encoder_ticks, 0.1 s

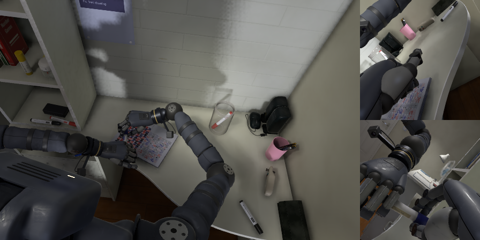R joints 58 30 -61 78 130 -68 -78, 509 -6 138, -15 56 -82, -21 79 58, 12, tips 14 33 124, 24 60 126, 6 60 125, -10 42 57, -21 42 52. L joints 75 40 -103 117 65 -19 0, 412 -31 73, 12 -33 -94, -11 93 -34, 0, tips 55 -100 78, 22 -53 77, 5 -53 82, -12 -51 80, -29 -48 72. Torso joints 627. Camera -19 -201 957, 61 -2 -79, 8 -99 9
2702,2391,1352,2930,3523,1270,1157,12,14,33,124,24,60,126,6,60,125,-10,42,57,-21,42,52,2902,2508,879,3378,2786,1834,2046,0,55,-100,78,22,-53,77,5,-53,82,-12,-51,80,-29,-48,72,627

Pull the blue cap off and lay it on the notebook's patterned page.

2702,2391,1352,2930,3523,1270,1156,0,14,39,123,23,58,124,6,57,123,-10,42,57,-21,41,52,2895,2502,885,3375,2769,1826,2056,0,56,-100,78,22,-52,75,5,-52,79,-12,-51,78,-29,-47,71,627
